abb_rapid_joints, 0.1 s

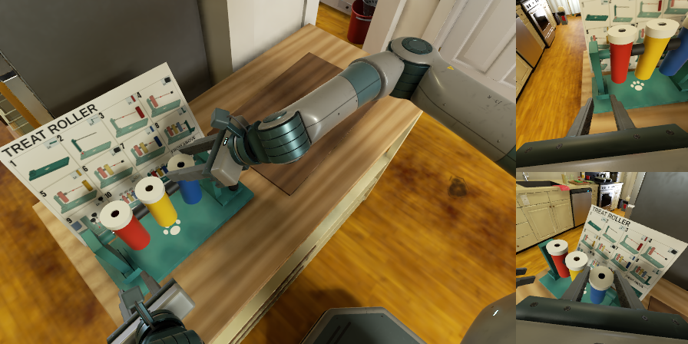R joints 88 18 -84 106 -139 68 66, 723 93 1096, 71 40 -58, 49 -87 0, 56. L joints 28 39 -16 133 -151 97 36, 626 314 989, 74 -1 -67, -1 -100 0, 40. Torso joints 710. Base. Camera 358 244 1623, 37 -39 -84, -73 -68 0
T_ROB_R: MoveAbsJ [88.1,18.4,-84.4,105.7,-139.0,67.9,65.6], vmax, fine, tool0;
T_ROB_R: g_MoveTo 55.9;
T_ROB_L: MoveAbsJ [28.3,39.4,-16.3,133.0,-150.7,97.4,36.3], vmax, fine, tool0;
T_ROB_L: g_MoveTo 39.7;
Set_torso [710.5];
Set_base [0.0,0.0,0.0];

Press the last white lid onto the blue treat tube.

T_ROB_R: MoveAbsJ [87.4,18.2,-84.7,105.0,-138.6,67.4,65.5], vmax, fine, tool0;
T_ROB_R: g_MoveTo 46.0;
T_ROB_L: MoveAbsJ [28.4,39.4,-16.4,132.7,-150.6,97.4,36.2], vmax, fine, tool0;
Set_torso [709.6];
